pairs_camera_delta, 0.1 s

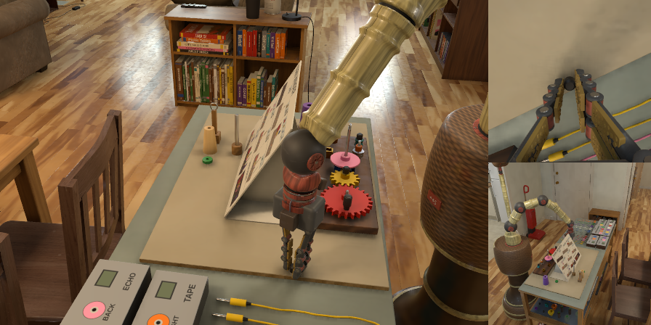R 106 215 1001, 0 84 54, 83 31 -47, 16. Base. Camera 751, 0 -85 -53

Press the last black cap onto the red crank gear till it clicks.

position x=+1 y=-12 z=-4 grip=-8 | base forward=+0 left=+0 turn_left=+0.0
